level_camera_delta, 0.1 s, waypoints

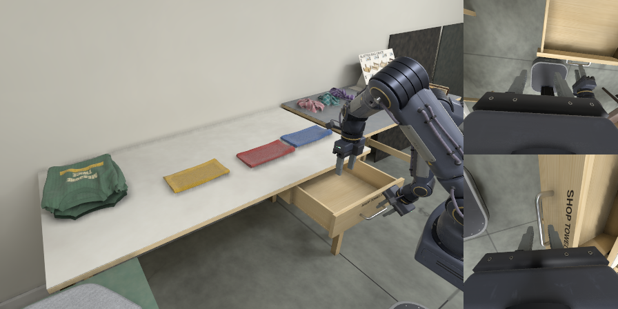R 612 834 944, -25 88 41, -46 -48 75, 30. L 394 586 891, 0 100 0, 83 0 55, 56. Base. Camera 1589, -1 50 87, 100 3 0

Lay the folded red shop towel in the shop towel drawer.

R499469502489514500506 L500500500500501500500 B500500500
